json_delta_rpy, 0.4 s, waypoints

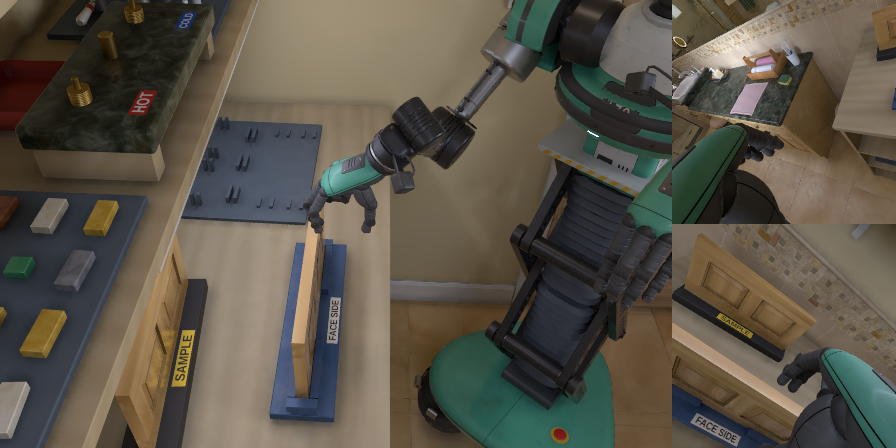R 555 -222 1131, 1 -2 -100, 63 -77 2, 62, tips 15 8 124, 24 85 126, 7 85 125, -9 40 66, -22 39 60. L 480 184 1291, 0 0 -100, -100 0 0, 96, tips 15 12 123, 21 -106 124, 4 -106 125, -13 -107 122, -28 -104 102. Base. Camera 1088 294 1836, -51 -51 -69, -70 71 0

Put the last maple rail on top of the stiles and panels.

{"done": true}
